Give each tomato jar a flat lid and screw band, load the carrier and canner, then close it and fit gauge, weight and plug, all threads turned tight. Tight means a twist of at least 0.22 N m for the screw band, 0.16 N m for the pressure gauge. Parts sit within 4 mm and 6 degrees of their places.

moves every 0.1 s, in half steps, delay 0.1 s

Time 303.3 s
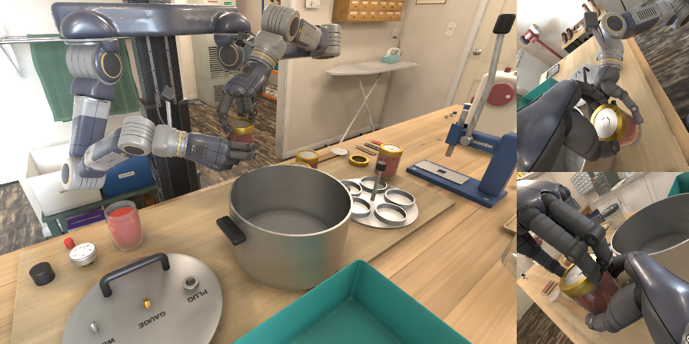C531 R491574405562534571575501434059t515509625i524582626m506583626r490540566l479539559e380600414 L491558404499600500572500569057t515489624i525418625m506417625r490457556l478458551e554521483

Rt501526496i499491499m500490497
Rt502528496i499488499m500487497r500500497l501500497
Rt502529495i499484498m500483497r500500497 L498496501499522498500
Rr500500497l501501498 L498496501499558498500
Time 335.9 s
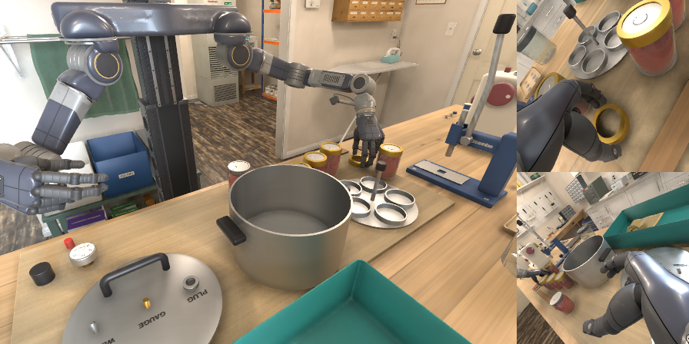C531 R427563352562534571575500434081t515499624i524595625m506594625r490540566l479539559e362584399 L587606452500600500493500600061t515492625i524416626m506416626r490460566l479461559e541557538

Lt500498500i500501500m500501500
Lt501489500i499503500m500504499r500500498l500500499
Lt502480498i499508499m500508498r500500497l500500497
Lt502478497i499510499m500510498
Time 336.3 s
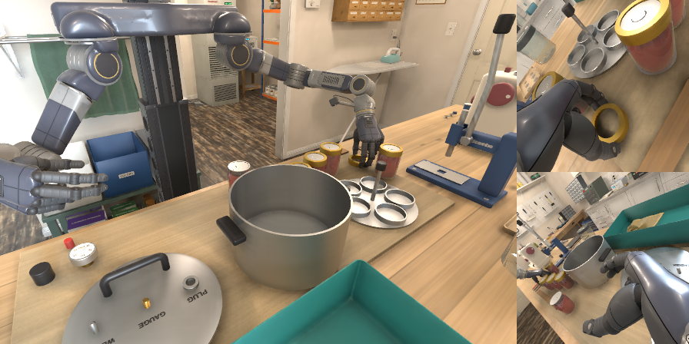C531 R427563352562534571575500434081t515499624i524595625m506594625r490540566l479539559e362584399 L587607452500600500493500600059t515491625i524417626m506418625r490460565l479461559e541557538

L498496501t501477497i499512499m500511498r500500497l501500497
L498468501r500500497e507480503
L496434501t501478497l500499498e512460507
L485408496500498500500r500500497l500500498e511452509
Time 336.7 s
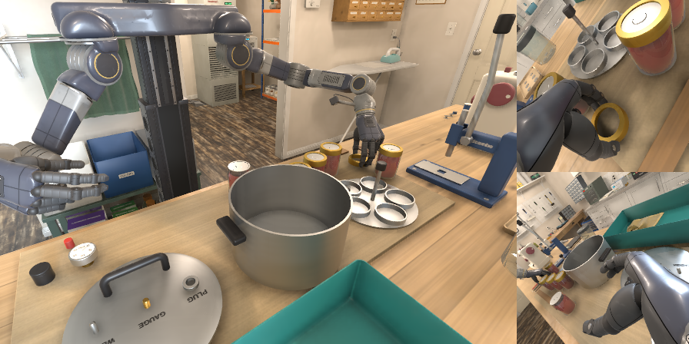C531 R427563352562534571575500434081t515499624i524595625m506594625r490540566l479539559e362584399 L587602451500600500493500600057t515490625i524417625m506418625r491460561l479461555e542553539

L469398487500494500500e510450508
L447404478500490500500r499500497l500499498e507450510
L426420468500486500500e506452506
L410450459500484500500e506462501
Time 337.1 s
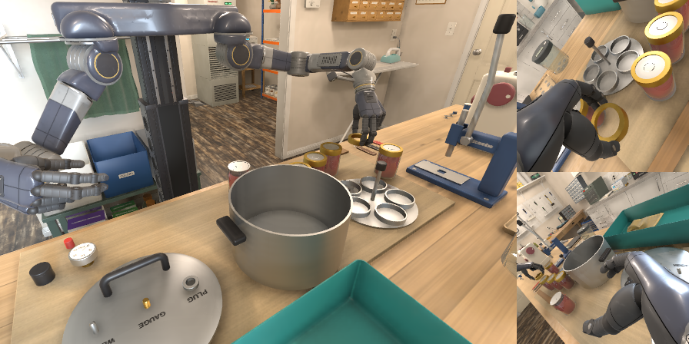C531 R427563352562534571575500434081t515499624i524595625m506594625r490540566l479539559e362584399 L579582448500600500487500599057t515490625i524417625m506418625r490460558l479460553e543542542

L400478454500482500500r500499499l500499499e506470498
L393494451498482501500e514472481
L395498450498482501500e521472469
L395500450499480503500r500498499e529472450
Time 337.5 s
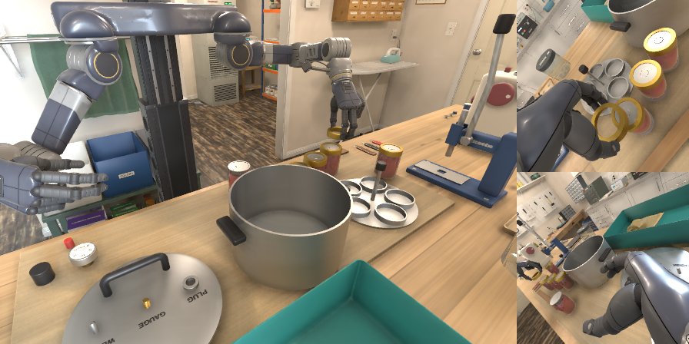C531 R427563352562534571575500434081t515499624i524595625m506594625r490540566l479539559e362584399 L557577437500600500475500597057t515490625i524417625m506418625r490459557l478458552e546536539

L393498451498480501500e536470435
L393500451498480501500
L395496450498480501500
L395500450500480500500
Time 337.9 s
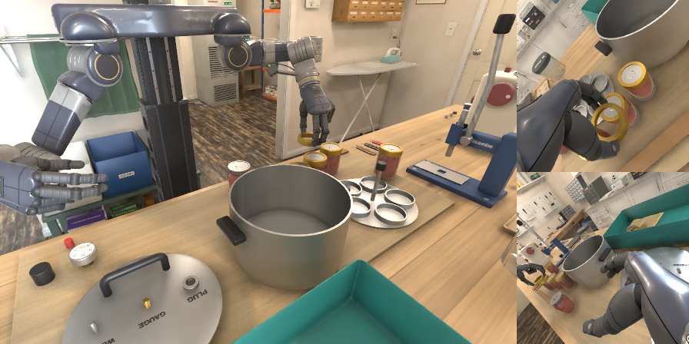C531 R427563352562534571575500434081t515499624i524595625m506594625r490540566l479539559e362584399 L533577426500600500461500592057t515490625i524417625m506418625r490458556l478458551e554530521

L393502451500480500500e523474350
L393502451498480501500e502474337
L393502451498480501500
L396504452498482501500
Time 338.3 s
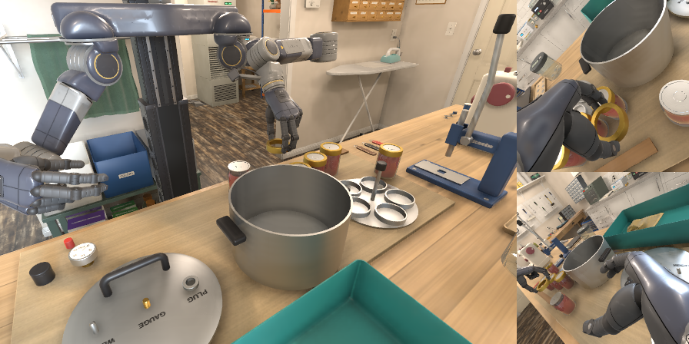C531 R427563352562534571575500434081t515499624i524595625m506594625r490540566l479539559e362584399 L510578415500600500448500585057t515490625i524417625m506418625r490458556l478458551e555525486

L403504456500484500500
L426512468500486500500e449500387
L450516478498490501500e458502427
L476510492
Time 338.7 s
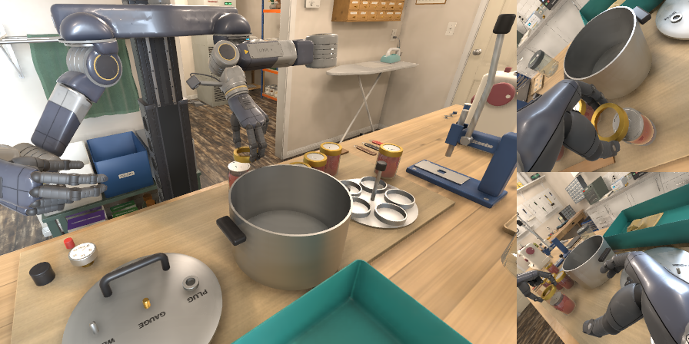C531 R427563352562534571575500434081t515499624i524595625m506594625r490540566l479539559e362584399 L492580406500600500438500579057t515490625i524417625m506418625r490458556l478458551e545525461

hold
L501500504
hold
L499500503498500497500
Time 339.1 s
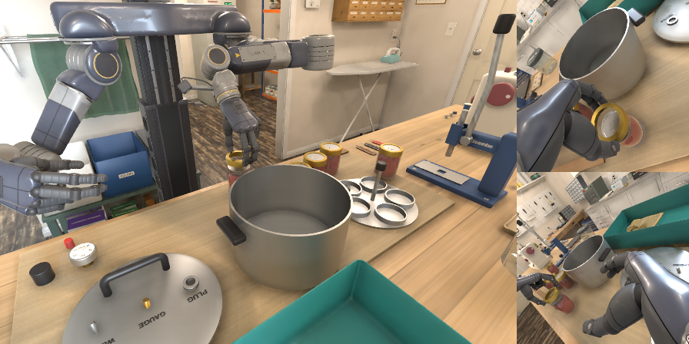C531 R427563352562534571575500434081t515499624i524595625m506594625r490540566l479539559e362584399 L490581406499600500437500578057t515490625i524417625m506418625r490458556l478458551e544526460

L497504509487500487500
L492510517474500479500
L492512517475500481500
L495510511482500488500
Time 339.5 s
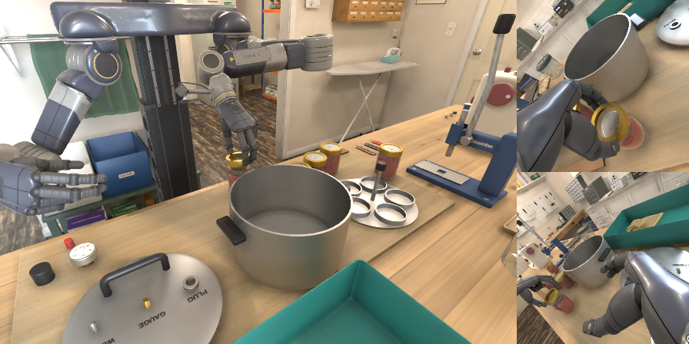C531 R427563352562534571575500434081t515499624i524595625m506594625r490540566l479539559e362584399 L489582407510599487438516577057t515490625i524417625m506418625r490458556l478458551e541526455

L503508501
L508506494503500501500
L510504493513500508500e515494519
L507506496520500516500e516498523
